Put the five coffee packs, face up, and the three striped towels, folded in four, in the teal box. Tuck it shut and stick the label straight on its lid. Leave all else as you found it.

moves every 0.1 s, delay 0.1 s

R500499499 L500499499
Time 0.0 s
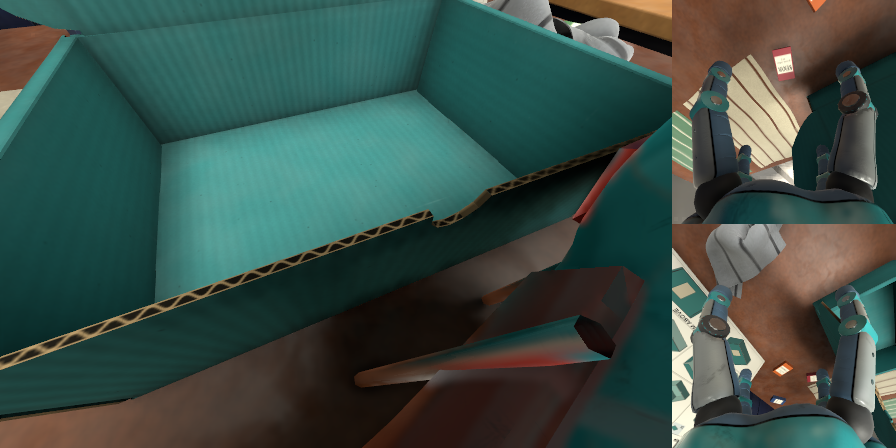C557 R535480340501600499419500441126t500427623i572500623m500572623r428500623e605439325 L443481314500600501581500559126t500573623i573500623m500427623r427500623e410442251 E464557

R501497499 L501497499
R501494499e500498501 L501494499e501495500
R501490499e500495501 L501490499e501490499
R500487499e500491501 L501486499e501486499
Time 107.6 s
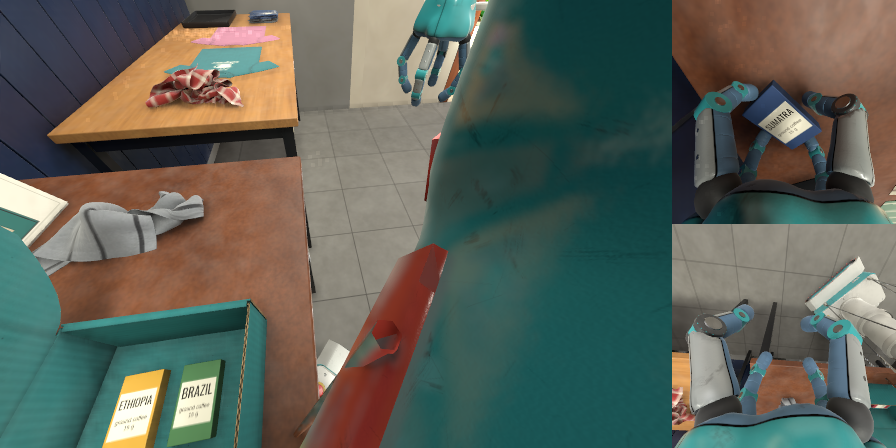C552 R541544357500600500448500415079t500451623i533500623m500543623r470500623e584433342 L347586155500600500575500566049t500533623i544500623m500471623r456500623e403491134 E442552

Lt500496500m500505500
Lt500496500m500505500
Lt500496500m500505500
Lt500499500i497500500m500503499r503500500
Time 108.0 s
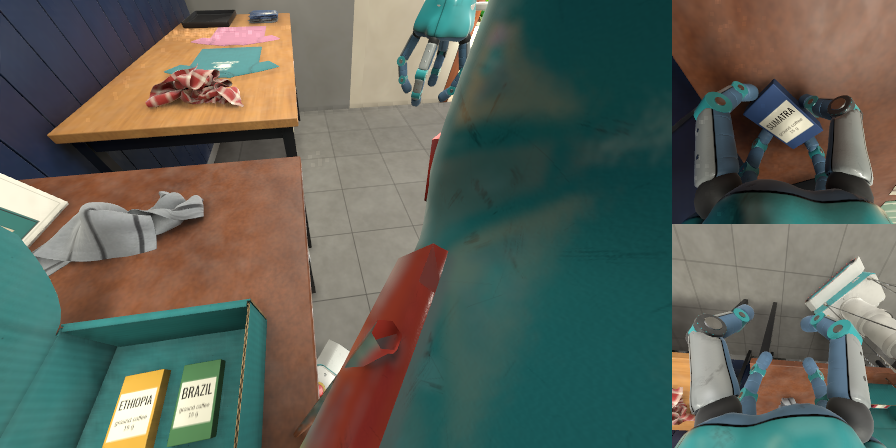C552 R541544357500600500448500415079t500451623i533500623m500543623r470500623e584433342 L347586155500600500575500566042t500530623i544500623m500474624r456500623e403491134 E442552

Lt500496498i491500499m500508497r509500499
Lt500492497i486500498m500513495r514500498
Lt500491497i486500498m500513495r514500498
hold
hold
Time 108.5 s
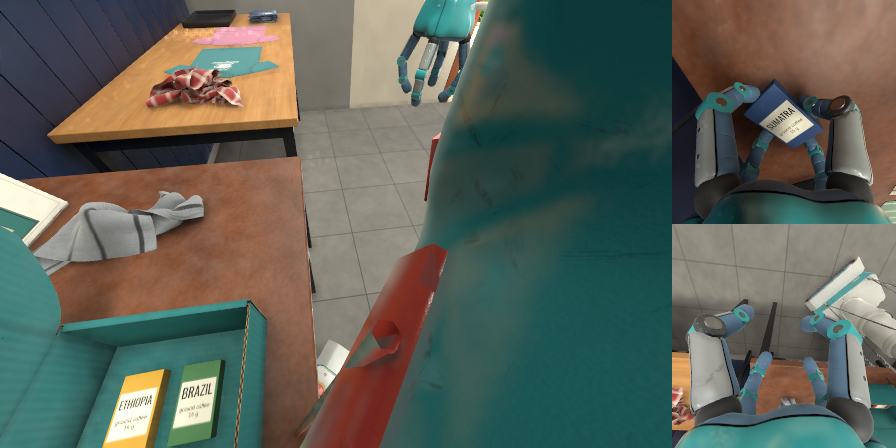C552 R541544357500600500448500415079t500451623i533500623m500543623r470500623e584433342 L347586155500600500575500566040t500529623i542500623m500475623r458500623e403491134 E442552

L500492500
L501484500m500513495
L502476500
L504471500
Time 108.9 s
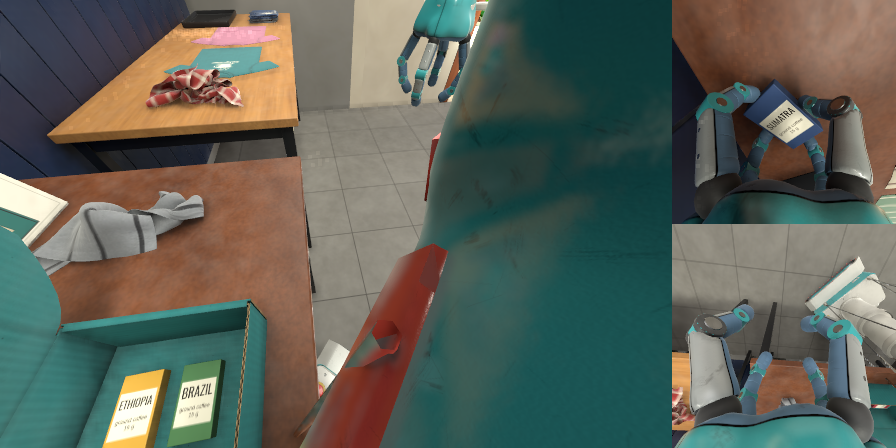C552 R541544357500600500448500415079t500451623i533500623m500543623r470500623e584433342 L347581155500600500575500566040t500529623i542500623m500475623r458500623e403486131 E442552

L510467501500499500500
L516466504500498500500
L522468506500497500500
L527472507500496500500
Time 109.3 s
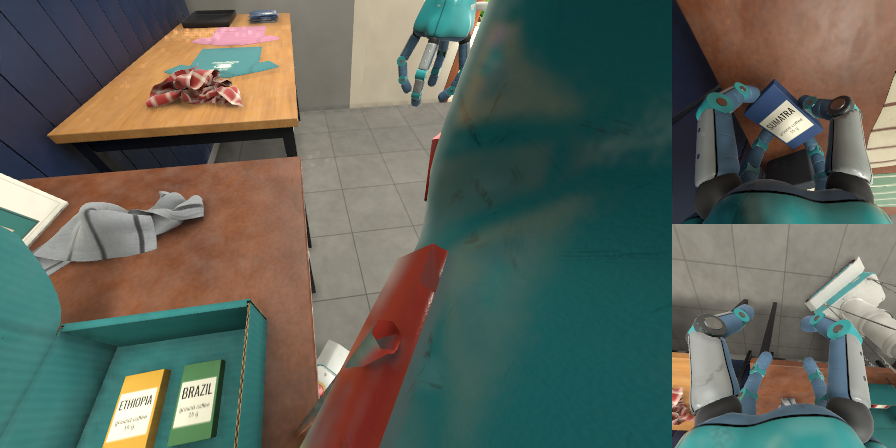C552 R541544357500600500448500415079t500451623i533500623m500543623r470500623e584433343 L354567157499600500573500568040t500529623i542500623m500475623r458500623e405475123 E442552

L527478506500497499500
L524484506500497499500
L519489505500497500500
L514492504500498500500
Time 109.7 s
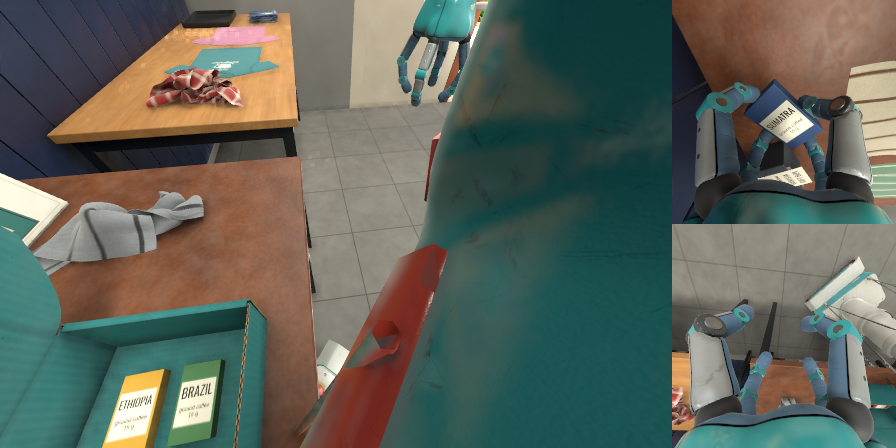C552 R541544357500600500448500415079t500451623i533500623m500543623r470500623e584433343 L364559160499600500570501572040t500529623i542500623m500475623r458500623e409467117 E442552

L507495501
hold
L500499500
hold
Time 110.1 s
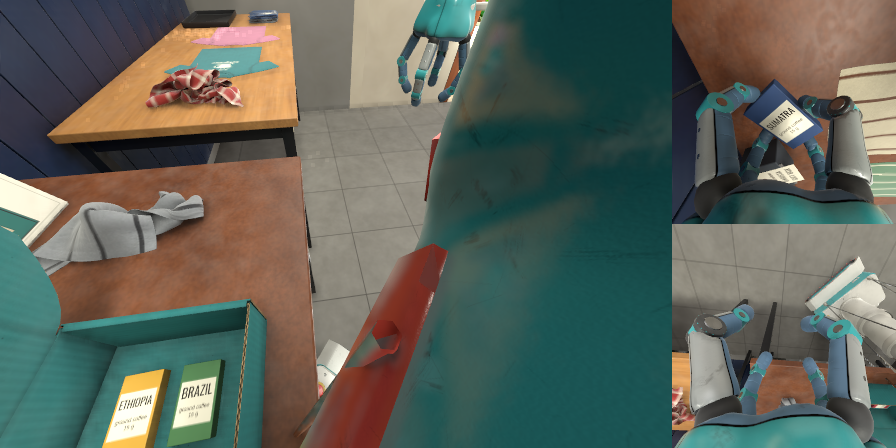C552 R541544357500600500448500415079t500451623i533500623m500543623r470500623e584433343 L366558160500600500569500572040t500529623i542500623m500475623r458500623e410466116 E442552

hold
B500500505
B500500514
B500500526
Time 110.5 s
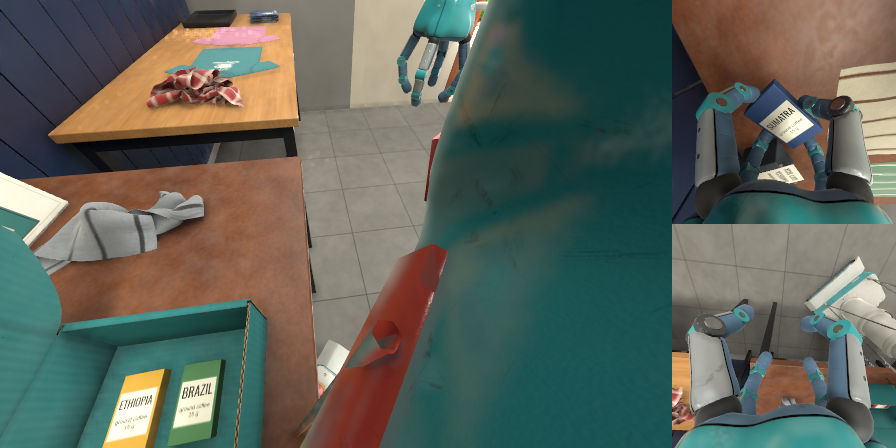C552 R541544357500600500448500415079t500451623i533500623m500543623r470500623e584433342 L366558160500600500569500572040t500529623i542500623m500475623r458500623e410466116 E442552

R500499499 L502499498 B500501537
B500502546
B500502554
R499499500 B500503561
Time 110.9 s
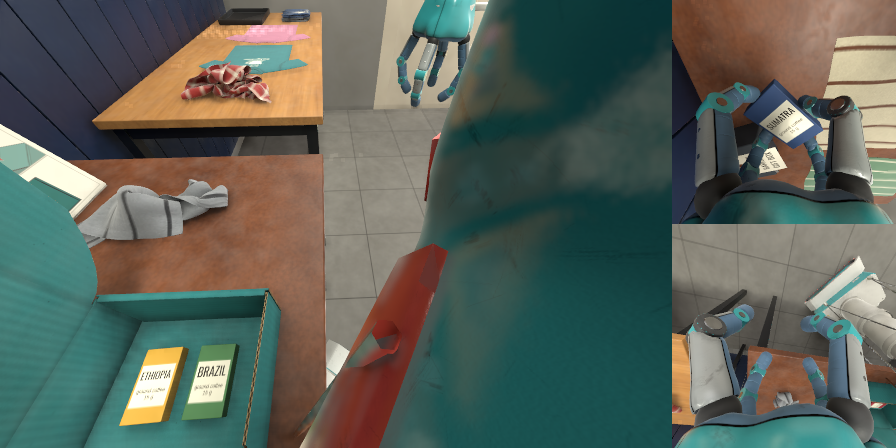C552 R541545357500600500448500415079t500451623i533500623m500543623r470500623e584434343 L366559160500600500569500572040t500529623i542500623m500475623r458500623e410466116 E442552

L501498499500499500500 B501505568
B501506572
R499498500 B500508576
R499498500 B500509578
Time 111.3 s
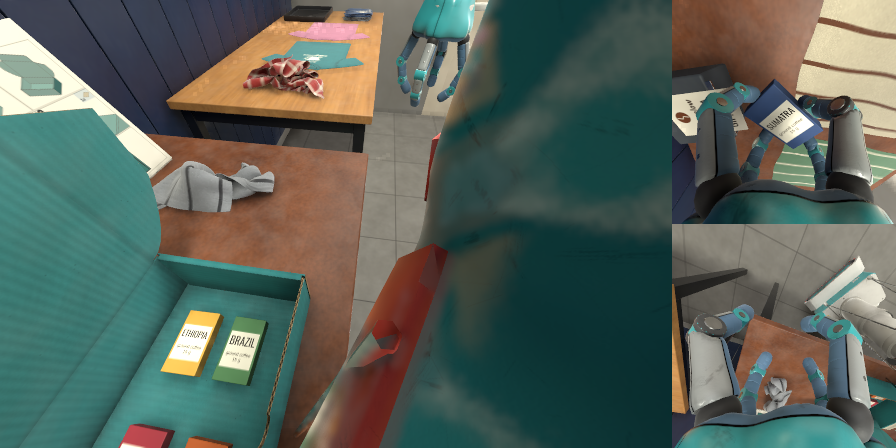C552 R541544357500600500448500415079t500451623i533500623m500543623r470500623e584434343 L366559159500600500569500573040t500529623i542500623m500475623r458500623e410466116 E442552

B500511579
B499513575
L499500500 B498515572
B497517569
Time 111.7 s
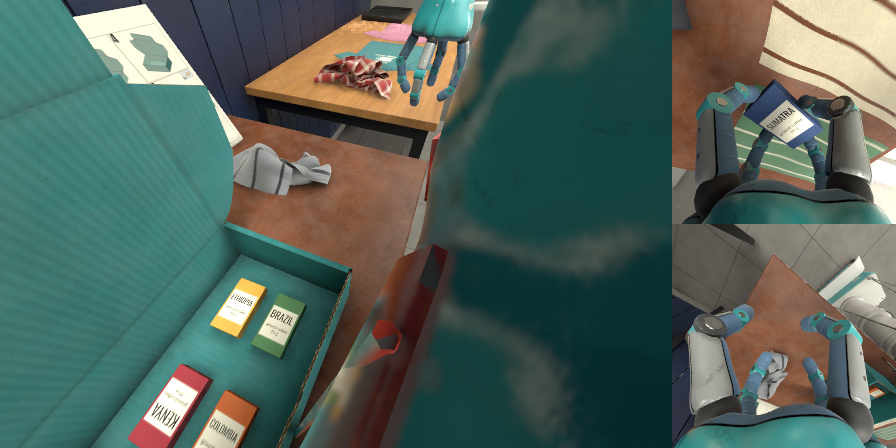C552 R541544357500600500448500415079t500451623i533500623m500543623r470500623e584434343 L366559159500600500569500573040t500529623i542500623m500475623r458500623e410466116 E442552

B497520562
B497521560
B496523554
B496524547
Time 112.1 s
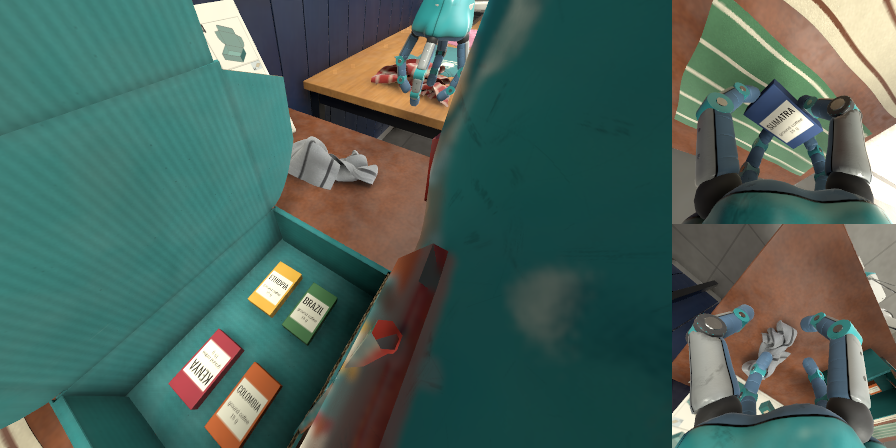C552 R541544357500600500448500415079t500451623i533500623m500543623r470500623e584434343 L366559159500600500569500573040t500529623i542500623m500475623r458500623e410466116 E442552

R502499499 B498525544
L500499500 B499527534
R499499500 B499527520
R502500500 L500498502 B500528513
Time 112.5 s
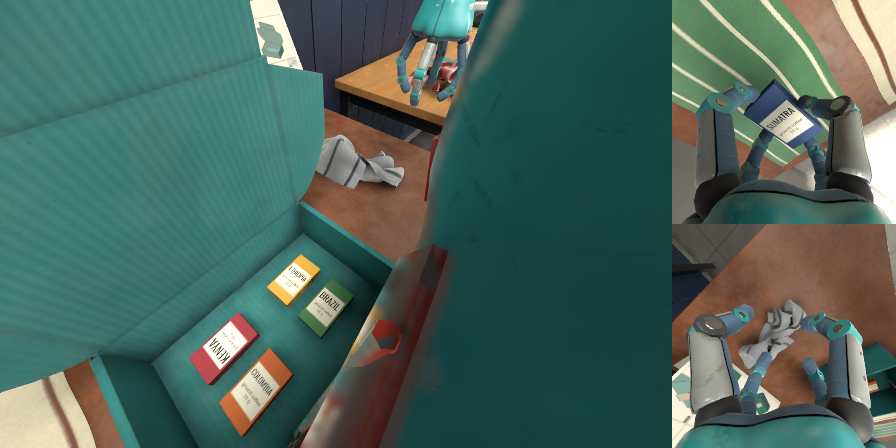C552 R541544356501600500448500415079t500451623i533500623m500543623r470500623e585433342 L366559160500600500569500573040t500529623i542500623m500475623r458500623e410466116 E442552

R504499499
hold
hold
hold
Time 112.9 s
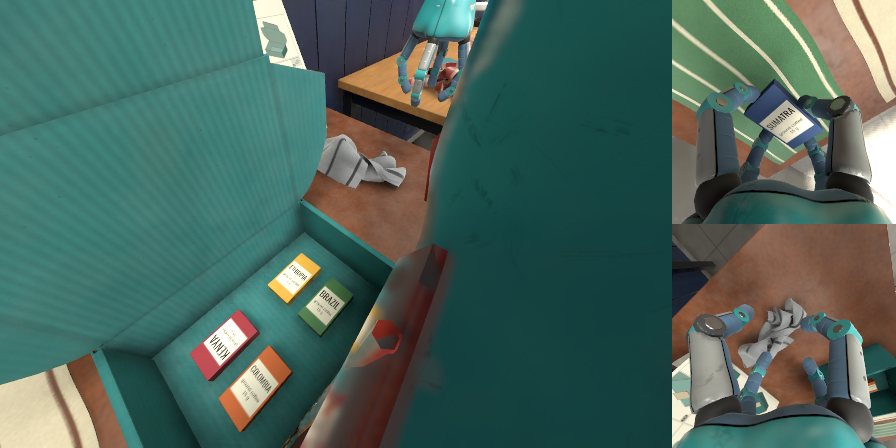C552 R541544357500600500448500415079t500451623i533500623m500543623r470500623e584433343 L366559160500600500569500573040t500529623i542500623m500475623r458500623e410466116 E442552

L500498500500501500500
hold
hold
hold
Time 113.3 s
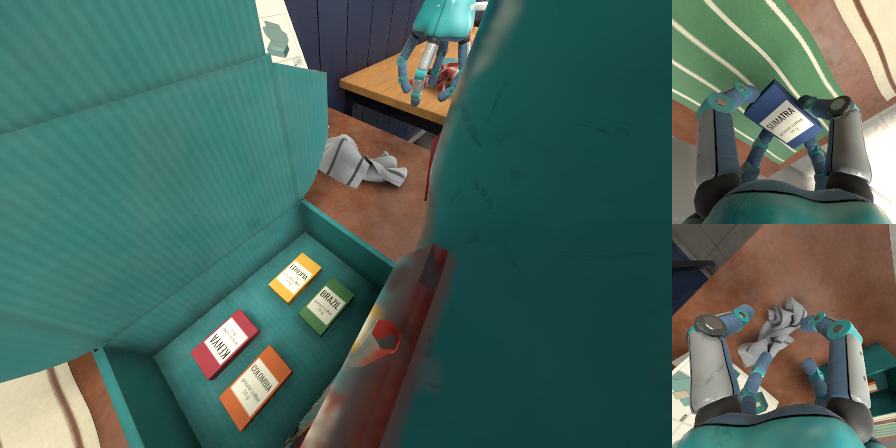C552 R541544357500600500448500415079t500451623i533500623m500543623r470500623e584433343 L366558160500600500569500572040t500529623i542500623m500475623r458500623e409466116 E442552

hold
L506499505 B500500500
L513498510
L521497513
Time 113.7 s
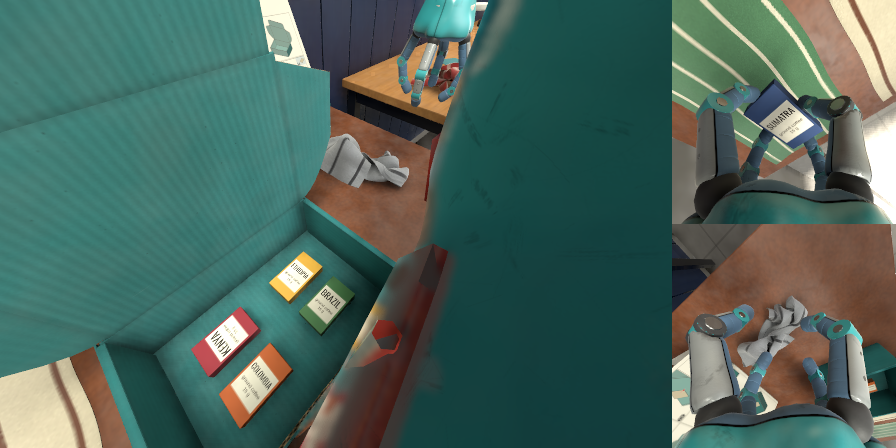C552 R541544357500600500448500415079t500451623i533500623m500543623r470500623e584433343 L368558162500600500569500572040t500529623i542500623m500475623r458500623e409466116 E442552

R503499499500501500500 L521498526
R503500501 L524499531
R502499500 L530499529500499500500
R501498498 L536497526500498500500
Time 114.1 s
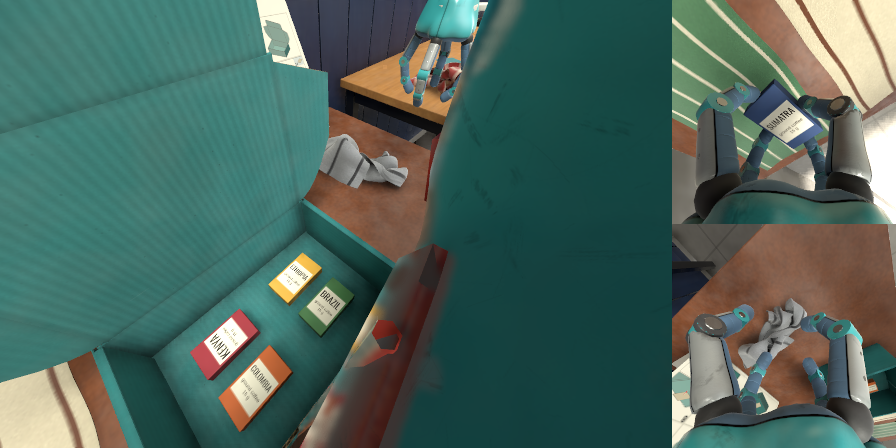C552 R542545356500600500447500415079t500451623i533500623m500543623r470500623e584432342 L380558174500600500569500573040t500529623i542500623m500475623r458500623e409467117 E442552

R499498499 L537496525i487501498r513501498
R497499501500499500500 L534498527500499500500i487501498r513501498
L532499529i487501498r513501498
L532499530500499499500i487501498r513501498
